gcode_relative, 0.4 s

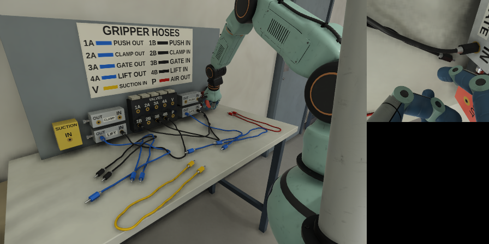R 604 -289 73, 33 -28 -90, 78 -46 43, 33, tips 0 28 102, 19 12 147, -19 12 147. Base. Camera -104 485 413, 72 -58 -37, -63 -78 -1

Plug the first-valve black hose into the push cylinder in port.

G91 G1 X-2.5 Y-1.3 Z-45.9 A-2.3 B2.8 C2.0 S33.1
